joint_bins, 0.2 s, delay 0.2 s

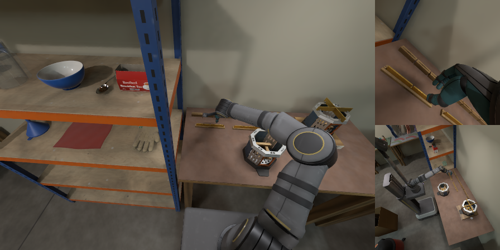R joints -141 -54 -114 94 -94 45 68, 615 55 86, 7 -1 -100, 99 -8 7, 22, tips 13 22 104, 18 57 105, 3 57 105. Torso joints 516. Base. Camera 19 165 668, 68 6 -73, 9 -100 0

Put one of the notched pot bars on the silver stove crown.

127 127 127 127 127 127 127 70 128 128 128 128 128 128 128 128 128 128 128 128 128
